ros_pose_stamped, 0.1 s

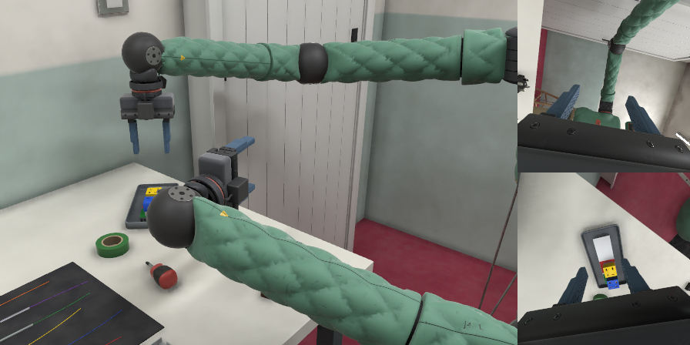R 984 -299 132, 1 3 -100, -99 14 -1, 58. L 817 -29 185, -63 -77 0, 0 1 100, 80. Camera 963 734 516, -20 -89 -41, -98 22 0
right_pose: {position: {x: 0.9837, y: -0.2994, z: 0.1322}, orientation: {x: -0.657, y: 0.754, z: 0.009, w: 0.016}}
right_gripper: {position: 0.0576}
left_pose: {position: {x: 0.8166, y: -0.0290, z: 0.1850}, orientation: {x: 0.664, y: -0.240, z: -0.236, w: 0.667}}
left_gripper: {position: 0.0796}

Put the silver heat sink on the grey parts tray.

right_pose: {position: {x: 0.9838, y: -0.3003, z: 0.1435}, orientation: {x: -0.657, y: 0.754, z: 0.009, w: 0.015}}
left_pose: {position: {x: 0.8169, y: -0.0296, z: 0.1848}, orientation: {x: 0.665, y: -0.240, z: -0.236, w: 0.667}}
